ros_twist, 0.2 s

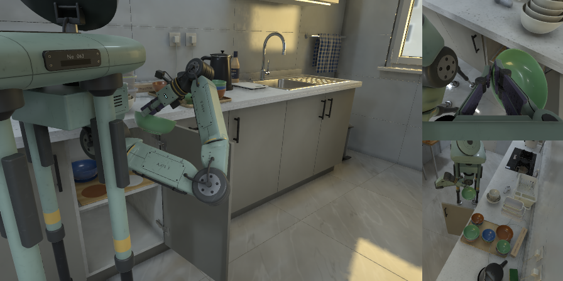R 402 -23 900, -10 80 -60, 99 13 2, 6. Base. Camera -392 -631 1150, 86 39 -34, 42 -91 2

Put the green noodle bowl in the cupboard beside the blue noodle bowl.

twist: {linear: {x: 0.048, y: -0.040, z: -0.210}, angular: {x: 0.36, y: 0.33, z: 0.01}}
gripper: {position: 0.000}
cmd_vel: {linear: {x: 0.000, y: 0.000}, angular: {z: 0.00}}
